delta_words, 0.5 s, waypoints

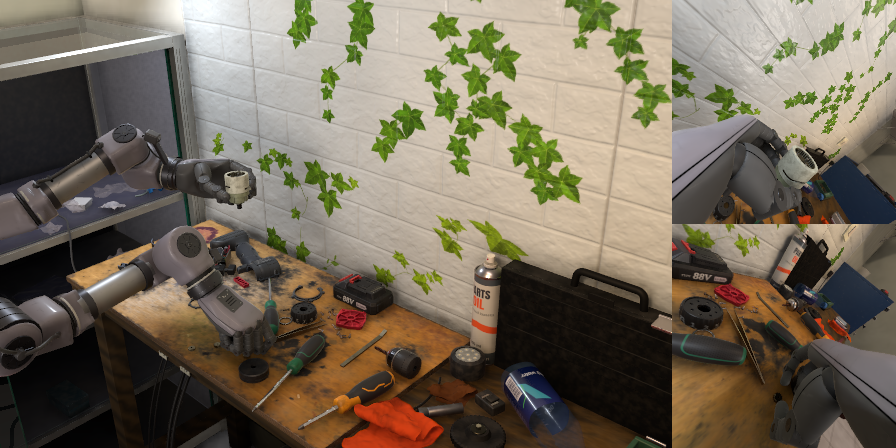R -183 754 1064, 0 100 0, 91 0 -42, 10, tips 16 29 109, 22 64 110, 5 44 75, -11 40 66, -27 38 60. L -191 493 1194, 58 17 -80, -81 0 -59, 33, tips 15 -21 124, 23 -72 125, 5 -65 125, -12 -43 56, -28 -40 51. Base. Camera 1462, -1 43 90, 100 3 0

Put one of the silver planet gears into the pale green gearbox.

R down 8 tipaway 0 close 4t500504500i500496500m500500500r500500499l500501500 L up 1 close 15t505458483i498521494m500519491r500500500l500500500 B500499500
